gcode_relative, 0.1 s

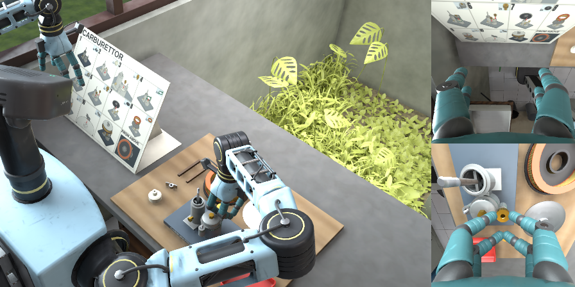R 451 -126 103, 0 -1 -100, 100 -2 0, 16, tips 19 -16 130, 19 16 130, -19 6 127, -19 -6 127. L 371 432 274, 0 0 -100, 0 -100 0, 112, tips 19 66 131, 19 -66 131, -19 -66 131, -19 66 131. Base. Camera -143 -593 1054, 55 48 -69, 69 -73 4

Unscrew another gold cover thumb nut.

T1 G91 G1 X3.8 Y1.7 Z-0.2 A0.0 B0.1 C12.9 S1.2
